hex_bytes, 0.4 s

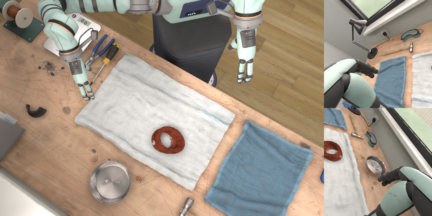R -238 813 329, 9 100 4, 12 3 -99, 81, tips 13 -10 103, 18 89 104, 3 90 105. L 197 647 319, 0 100 0, -23 0 97, 81, tips 13 10 103, 18 -89 104, 3 -90 105. Camera 1040, 0 96 29, 100 0 0

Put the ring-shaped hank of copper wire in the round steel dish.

994A79B008398A78740008008008008008008008008008008027FC801800800800000800800800800800800800800800
